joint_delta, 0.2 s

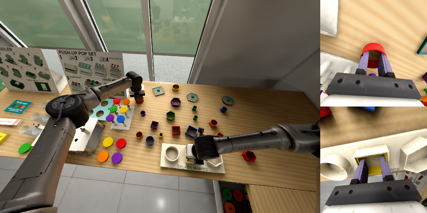R joints 93 39 -120 135 70 -69 99, 329 -150 48, 0 0 -100, 0 -100 0, 32. L joints 81 23 -98 58 89 -76 50, 665 197 33, -1 0 -100, 26 -97 0, 26. Torso joints 312. Base. Camera 229 7 628, 54 5 -84, 10 -100 0

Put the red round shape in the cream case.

R523499515495538495483485 L521513507530503478507503
